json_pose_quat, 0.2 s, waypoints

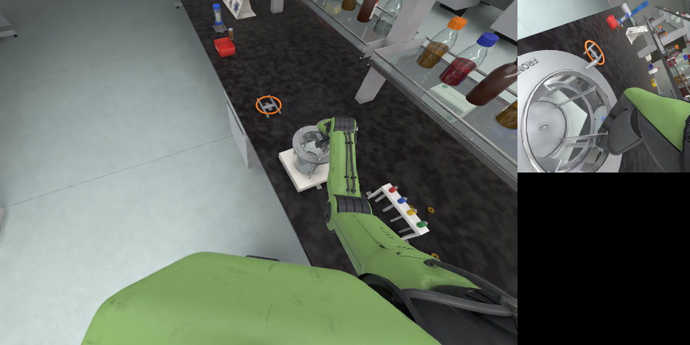R 672 -211 994, 8 -35 -93, 92 38 -6, 0, tips 15 39 124, 17 54 126, 6 45 63, -10 44 56. Base. Camera 115 9 1652, 48 6 -87, 13 -99 0
{"arm": {"position": [0.672, -0.211, 0.994], "rotation": [0.132, 0.543, 0.820, -0.127], "gripper": 0.000, "thumb": [0.015, 0.039, 0.124], "index": [0.017, 0.054, 0.126], "middle": [0.006, 0.045, 0.063], "ring": [-0.010, 0.044, 0.056]}, "base": [0.000, 0.000, 0.000]}

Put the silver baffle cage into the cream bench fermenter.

{"arm": {"position": [0.673, -0.211, 0.993], "rotation": [0.132, 0.542, 0.820, -0.128], "gripper": 0.003, "thumb": [0.015, 0.034, 0.124], "index": [0.015, 0.060, 0.125]}}
